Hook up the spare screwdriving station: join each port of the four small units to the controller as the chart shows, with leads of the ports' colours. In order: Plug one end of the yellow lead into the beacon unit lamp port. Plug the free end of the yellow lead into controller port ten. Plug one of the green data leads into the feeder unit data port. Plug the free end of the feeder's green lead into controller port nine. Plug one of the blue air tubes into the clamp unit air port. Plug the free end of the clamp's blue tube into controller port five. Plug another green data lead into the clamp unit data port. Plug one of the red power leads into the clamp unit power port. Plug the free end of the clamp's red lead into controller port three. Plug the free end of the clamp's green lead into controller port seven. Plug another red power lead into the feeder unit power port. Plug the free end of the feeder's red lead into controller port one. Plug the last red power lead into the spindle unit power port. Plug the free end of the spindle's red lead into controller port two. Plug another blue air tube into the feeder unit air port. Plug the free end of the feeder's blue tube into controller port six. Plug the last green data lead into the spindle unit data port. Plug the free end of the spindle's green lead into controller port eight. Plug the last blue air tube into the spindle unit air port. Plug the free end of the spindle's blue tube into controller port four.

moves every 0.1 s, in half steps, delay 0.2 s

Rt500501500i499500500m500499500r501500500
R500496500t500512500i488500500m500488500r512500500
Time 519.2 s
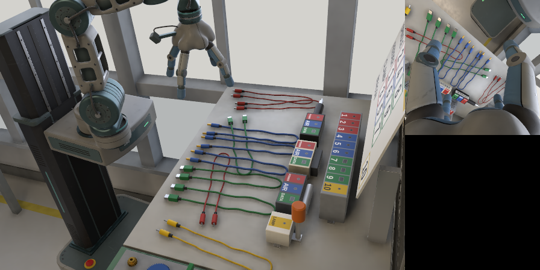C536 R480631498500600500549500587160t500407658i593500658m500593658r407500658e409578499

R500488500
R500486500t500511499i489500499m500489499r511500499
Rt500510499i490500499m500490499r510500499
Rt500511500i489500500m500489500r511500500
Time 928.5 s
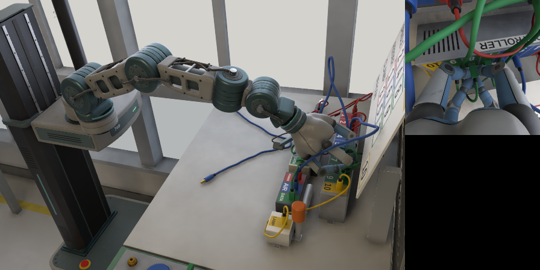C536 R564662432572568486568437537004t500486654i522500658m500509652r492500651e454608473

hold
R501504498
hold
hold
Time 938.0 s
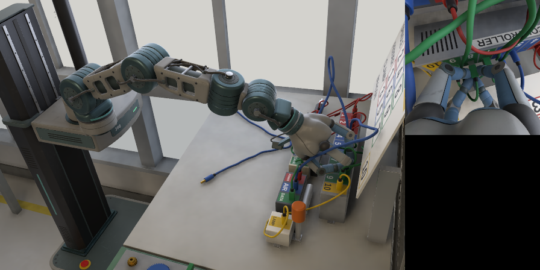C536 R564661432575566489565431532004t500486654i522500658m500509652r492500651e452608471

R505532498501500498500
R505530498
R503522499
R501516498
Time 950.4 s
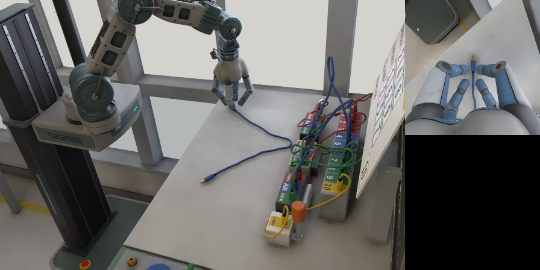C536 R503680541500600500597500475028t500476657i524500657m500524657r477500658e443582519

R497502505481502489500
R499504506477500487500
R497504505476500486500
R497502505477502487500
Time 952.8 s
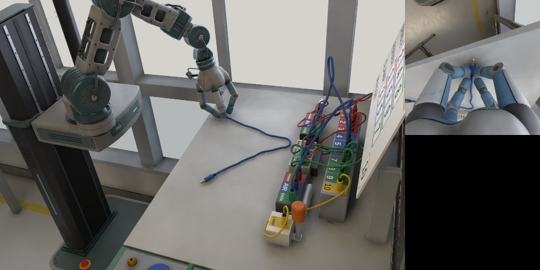C536 R492685534522596482597480511018t500481657i519500658m500518657r482500657e428578521

R477500456501480503500
R482500467500484500500
R491500482500492500500
R496500494i498500500
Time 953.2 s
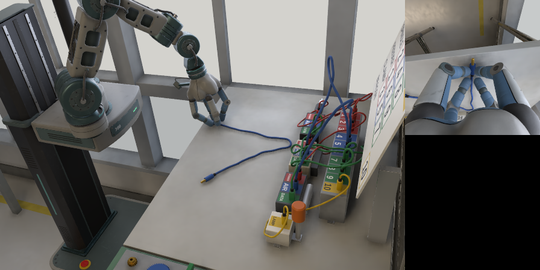C536 R486685524523597487594482529017t500481657i518500657m500517657r483500657e421575513

hold
hold
R481502498504496506500
R463502498506492512500
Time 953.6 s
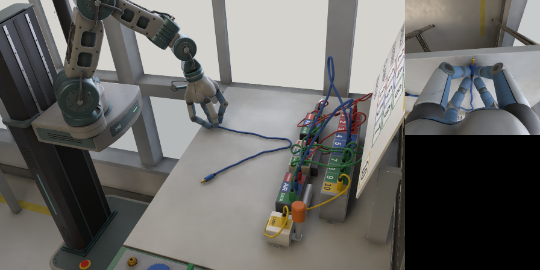C536 R485685522523596488593481532016t500481657i518500657m500517656r483500656e420574512

R453502496507492514500
R454502498505492513500
R467504500502494505500
R481506502499496497500
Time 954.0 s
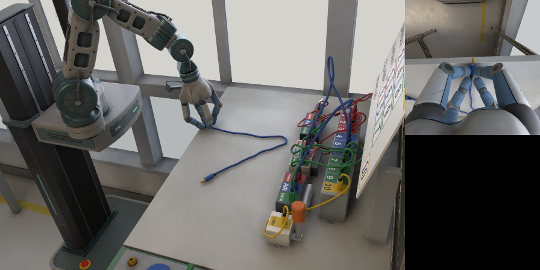C536 R479686521518598492592486536016t500481657i518500657m500517656r483500656e417573510

R489508504494498488500
R492508503491500481500
R492508503490500473500
R492510503488500470500
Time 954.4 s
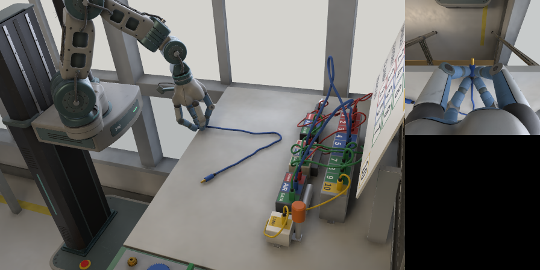C536 R474687522519598492591486539016t500481657i517500657m500517656r483500656e413572509

R495508502486502469500
R497508501486500469500
R498510499488500470500
R498510499489500471500e493522548
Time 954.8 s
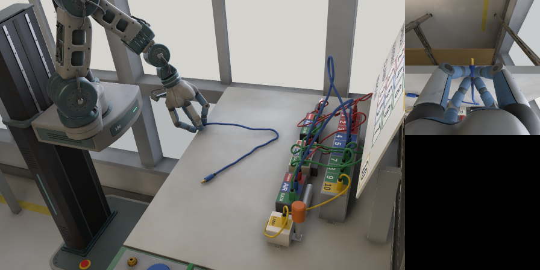C536 R472687522538591484587471540017t500481657i518500658m500517656r483500656e409572513

R500508500491500476500e490524544
R502506501492500483500e493520534
R504504500495500491500
hold
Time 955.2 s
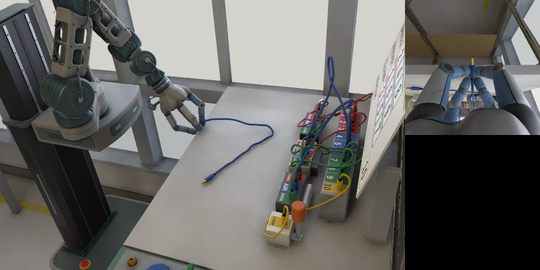C536 R471688522556580477579457544017t500480657i519500658m500517656r483500656e407575521

hold
hold
R501504498498500495500e508504515
R500504500496500489500e515508529
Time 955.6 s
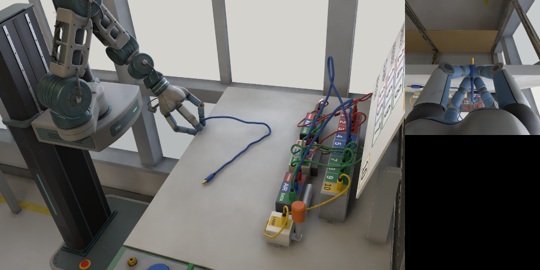C536 R472689522558577476578455545018t500480658i519500658m500517656r484500656e407576524

R502504501496500489500
R504502500497500492500e514508527
hold
hold
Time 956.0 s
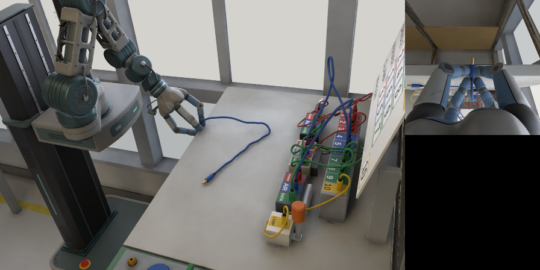C536 R472689522562574474575452545018t500480658i519500658m500517656r484500656e408577528

R502500501
hold
hold
Rt500509496i486500493m500490495r511500495
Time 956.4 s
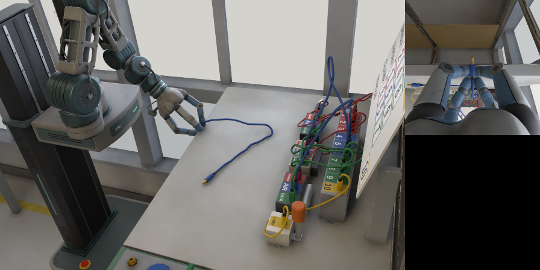C536 R472689522564573474574451546018t500480658i519500658m500517656r483500656e410578530

R502498501t500519490i472500483m500476486r524500485
R502496501t500524486i465500476m500470479r531500479
R503494499i465500476m500471480r529500479
R501488498501500503500t500523486i464500475m500471480r529500479e486492478
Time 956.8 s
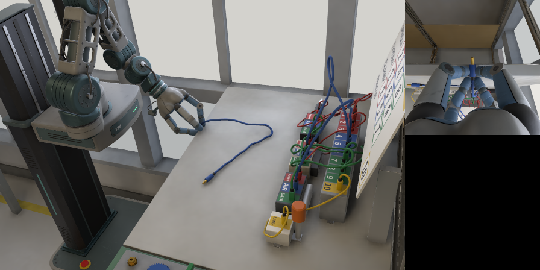C536 R472689522564573474574451546013t500482657i519500658m500514655r486500655e410578530

R501478498504502506500t500523486i463500474m500471479r530500478e477484460
R501466498503502508500t500524485i463500473m500470478r530500477e472478451
R504458500503500508500i462500472m500469477r531500476e469476448
R516456494t500525484i461500471m500469476r532500475
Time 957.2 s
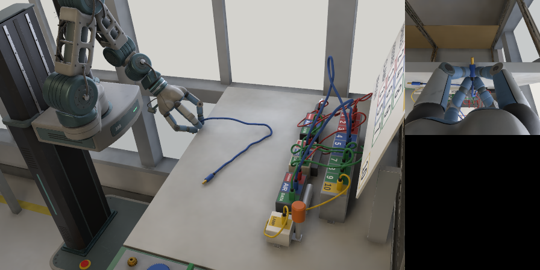C536 R472687522562574474576453545011t500482656i518500657m500512654r488500655e407576525

R532456484498500495500
R541462484495500491500t500523486i464500474m500471479r529500478
R539470487495500491500t500525484i461500471m500468476r532500475
R526480488497500492500t500520488i467500478m500475483r526500482
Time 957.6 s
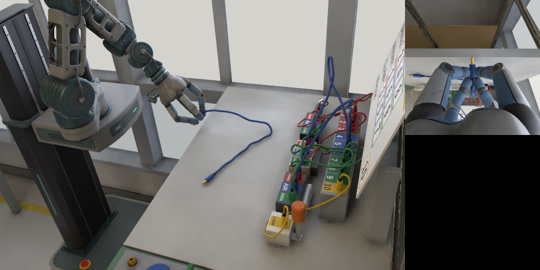C536 R475677521560576475577454545010t500483656i517500657m500512654r488500654e403572516

Rt500518490i471500481m500478486r522500485
hold
hold
hold
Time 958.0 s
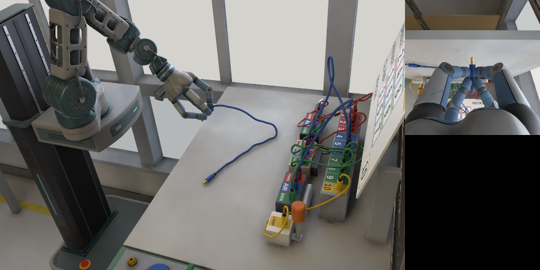C536 R481673518564572473574451546011t500482656i518500657m500512654r488500654e403571515

R501502498504500506500
R503504499507500514500
R504506497508502521500
R504508495510500527500
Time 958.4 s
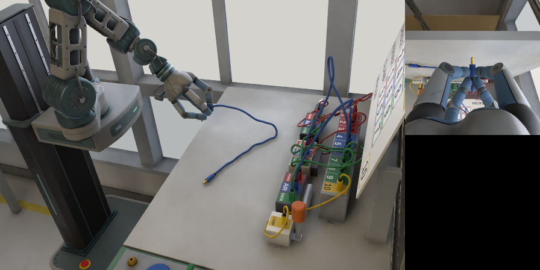C536 R481673519563573474575452546011t500482656i518500657m500512654r488500654e403571514

R504510495512500530500t500521488i467500478m500474482r526500482
R504510495514500531500t500520489i469500480m500476484r524500484
R504510495514500531500t500519490i470500481m500477485r523500485
R504510495514500531500t500521488i467500478m500474482r526500482
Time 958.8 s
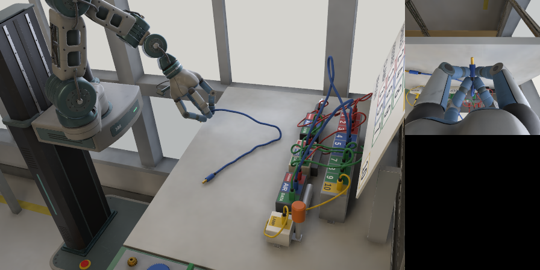C536 R481675518548585479583464542011t500482656i518500657m500512654r488500654e405570510

R505510494514500531500t500520489i469500480m500476484r524500484
R505510494513500533500t500519490i470500481m500477485r523500485
R504510495512500530500t500521488i467500478m500474482r526500482
R504512495511500527500t500520489i469500480m500476484r524500484
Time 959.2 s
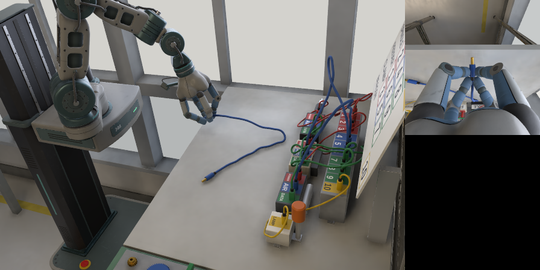C536 R481678517527596489590480539011t500482656i518500657m500512654r488500654e410571507

R504516495509500519500t500519490i470500481m500477485r523500485
R506524496507500514500t500518490
R506528496
R506528496501500503500i471500482m500478486r522500486
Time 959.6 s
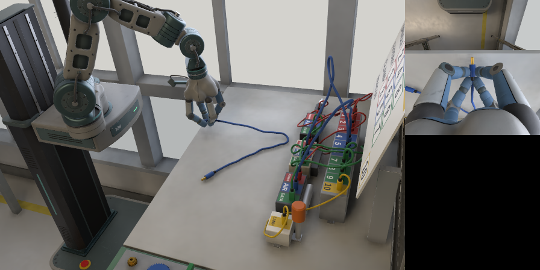C536 R482681516507600497592495538011t500482656i518500657m500512654r488500654e420574506

R503518499t500513493i478500487m500485491r515500491
Rt500502498i494500496m500500499r500500499
Rt500495501i505500500m500510503r490500503
Rt500494501i506500500m500511503r488500503
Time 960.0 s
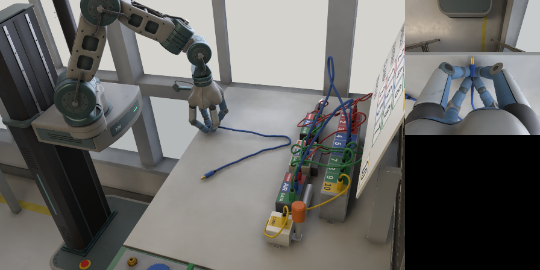C536 R483686516503600498592498538011t500482656i518500657m500513654r488500654e425576506

Rt500494502i506500501m500511503r488500503
R500498500i504500500m500505501r494500501
R500488500t500499500i501500500r499500500
R500476500t500501500m500499500
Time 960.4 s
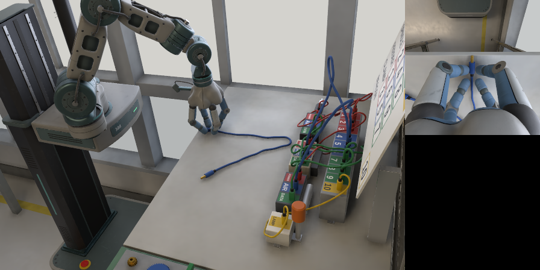C536 R483686516504600498592497538028t500476657i524500657m500523657r477500657e425576506

R500470500t500501499i499500500
R500474500
R501484498
hold
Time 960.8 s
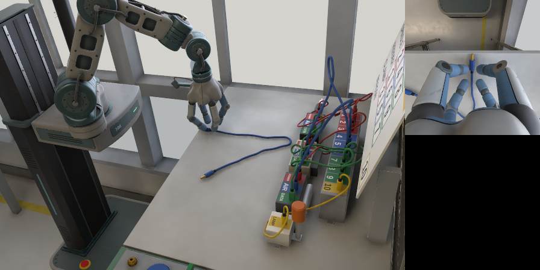C536 R483682516504600498592497538030t500475658i525500657m500524658r476500657e423575506

hold
hold
R499506502501500503500t500504500i495500500m500494500r505500500
R496512503503500504500
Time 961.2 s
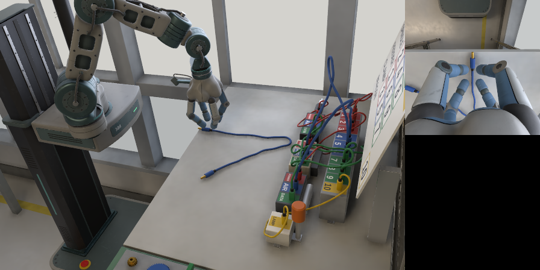C536 R483680516504600498592497538029t500476657i524500657m500524658r476500657e422574506

R495516502503502504500t500504500i495500500r505500500
R495516502502502505500t500501500i498500499m500497499r502500499
R495514502t500501500i498500499m500497499r502500499
R496514503501500503500i498500499r502500499
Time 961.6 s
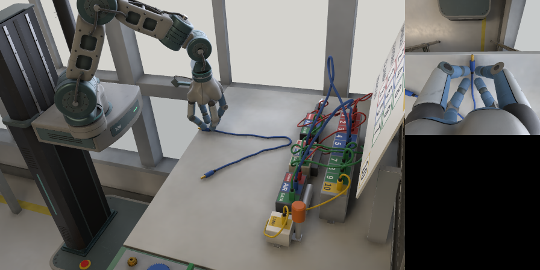C536 R482682516501600500593499537020t500480657i519500657m500518658r480500657e423575506

R496512500
R498510499
R500508500i499500500
R497506501
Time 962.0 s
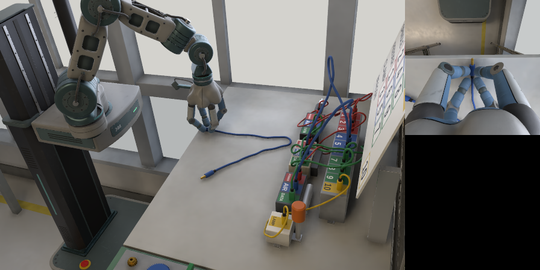C536 R481685516499600500593501537017t500480657i518500656m500516657r482500656e425576506

R481504509
R462502515m500499500
R461500517500498500500t500501500
R470500512499498497500
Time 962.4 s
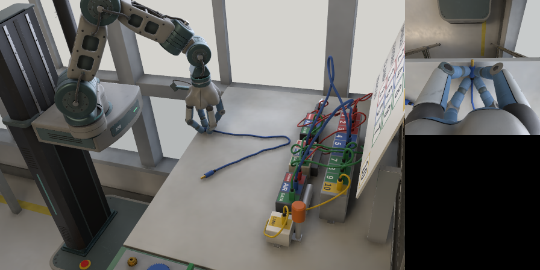C536 R479686518499600500593501537017t500480657i517500656m500516657r482500656e425576506

R481502507495498491500r501500500
R489502504492500483500i499500500
R491504505490500475500
R491506505488500470500
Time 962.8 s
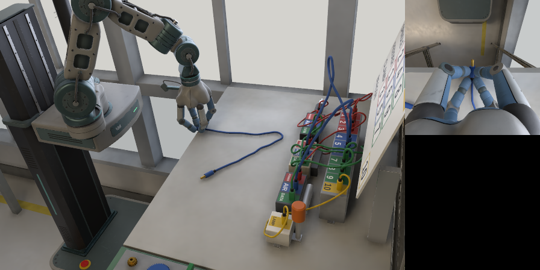C536 R473687520504600498592497538015t500481657i517500657m500515657r483500656e419574507

R490506502487500467500m500499500e458496513
R492508503485500466500
R492510503486500465500
R495512502487500467500
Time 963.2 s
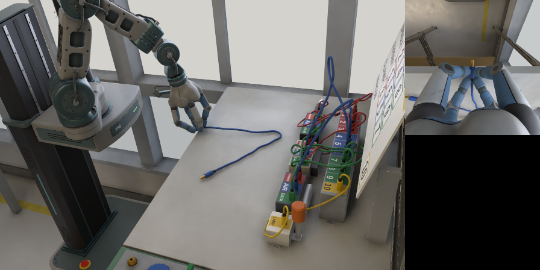C536 R472687520526596489590480539015t500481657i517500657m500515657r483500656e411572509

R496512500487500467500
R496514500486500469500e497520549
R498512499490500475500e494522546
R501508498492500483500e496520536
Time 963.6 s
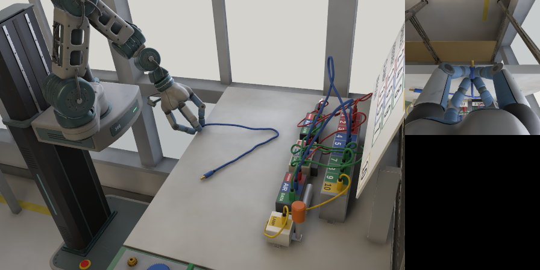C536 R471688521549585480583462542016t500480657i517500657m500516657r482500657e407572515

R503506499495500491500
hold
hold
hold
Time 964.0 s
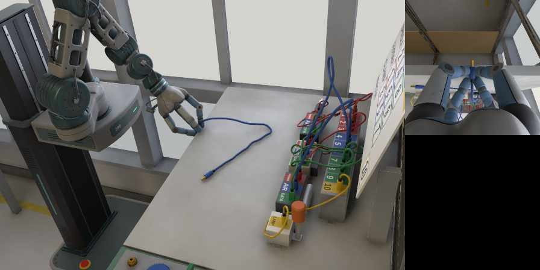C536 R471689521558578476578456544016t500480658i518500657m500515657r482500657e406576522

R501504498498500495500
R501504498496500489500
R503506499495500491500
R504504500498500495500
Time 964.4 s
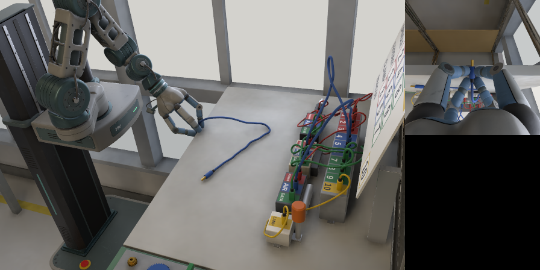C536 R471689521560576475577454545016t500480658i518500657m500515657r483500657e406576523

R503504499
hold
hold
R503502499t500505498i493500497m500498499r504500498
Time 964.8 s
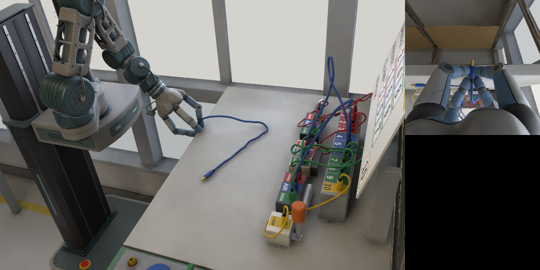C536 R471689521563574474575452545015t500480658i519500657m500514657r483500657e407577527

R503500499t500513493i481500490m500486492r517500491
R503498499t500520489i471500482m500476484r526500484
R500494500501500503500m500475483r524500485
R499484502502500505500t500519490i471500482m500476484r523500485
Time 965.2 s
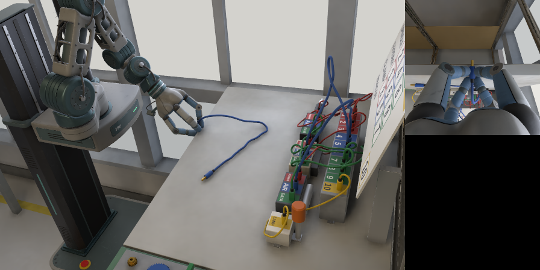C536 R471689521563574474575452545012t500481657i517500657m500512655r487500655e407577527

R500474500501500507500t500519489i470500480m500476483r523500484
R503464499503500508500t500518490i472500482m500477485r522500486e470480455
R506458496504500506500e465482452
R520454490500500500500t500519489i470500480m500475483r523500484
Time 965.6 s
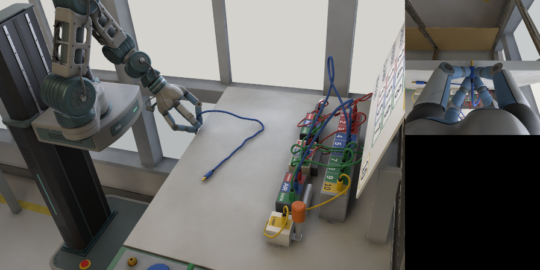C536 R471685521559576475577455545010t500482656i517500657m500511654r489500654e406574522

R538458485496500494500i471500481m500476484r522500485
R543466485495502491500t500518490i472500482m500477485r521500486
R533474487497502492500
R519484491498500495500
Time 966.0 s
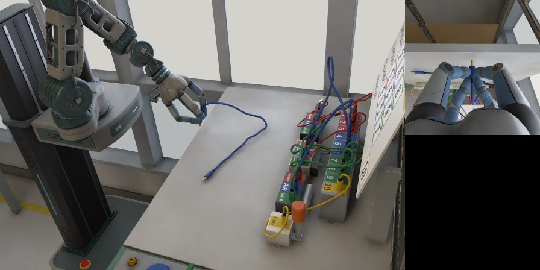C536 R477676519560576475577454545009t500482656i517500657m500511654r489500654e401571514

hold
R500500500499500497500
hold
hold
